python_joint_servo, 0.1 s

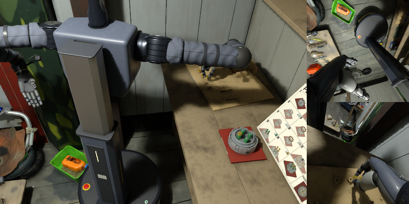R joints 61 74 -83 81 -55 68 82, 437 -419 870, 0 0 -100, 0 100 0, 1, tips 15 34 124, 16 56 126, 6 44 69, -9 40 60, -21 40 55. L joints 75 122 -126 118 105 -81 37, 11 376 912, -63 -77 -9, -1 -11 99, 96, tips 15 12 123, 21 -106 124, 4 -106 125, -13 -107 122, -28 -104 102. Torso joints 732. Base. Camera -802 -437 1798, 70 19 -69, 25 -97 -1
right.servo_j([1.069, 1.299, -1.457, 1.414, -0.953, 1.195, 1.424])
right.gripper.move(0.001)
right.move_thumb(0.015, 0.034, 0.124)
right.move_index(0.016, 0.056, 0.126)
right.move_middle(0.006, 0.044, 0.069)
right.move_ring(-0.009, 0.040, 0.060)
right.move_little(-0.021, 0.040, 0.055)
left.servo_j([1.316, 2.135, -2.204, 2.063, 1.841, -1.419, 0.646])
left.gripper.move(0.096)
left.move_thumb(0.015, 0.012, 0.123)
left.move_index(0.021, -0.106, 0.124)
left.move_middle(0.004, -0.106, 0.125)
left.move_ring(-0.013, -0.107, 0.122)
left.move_little(-0.028, -0.104, 0.102)
torso.move(0.732)
base.move(0.000, 0.000, 0.000)

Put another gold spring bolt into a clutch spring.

right.servo_j([1.073, 1.303, -1.454, 1.416, -0.953, 1.202, 1.427])
right.gripper.move(0.000)
right.move_thumb(0.016, 0.045, 0.121)
right.move_index(0.017, 0.046, 0.122)
right.move_middle(0.006, 0.044, 0.067)
right.move_ring(-0.009, 0.040, 0.058)
right.move_little(-0.021, 0.040, 0.053)
